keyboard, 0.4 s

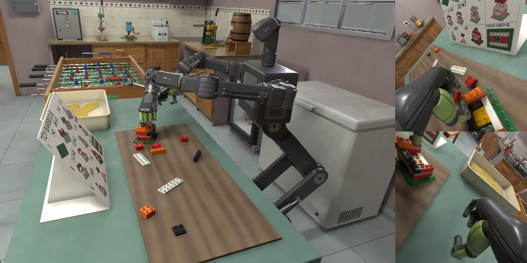R -149 493 1394, -1 100 1, -96 0 -29, 27, tips 16 18 106, 17 76 108, 6 43 74, -10 40 66, -21 39 60. L -212 493 1113, -1 100 -4, 8 4 100, 15, tips 17 -26 107, 17 -68 108, 7 -43 74, -10 -41 66, -22 -39 60. Base. Camera 581, 2 42 91, 100 -4 0

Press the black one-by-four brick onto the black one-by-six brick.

L> d48 r9 s28 i1 e21
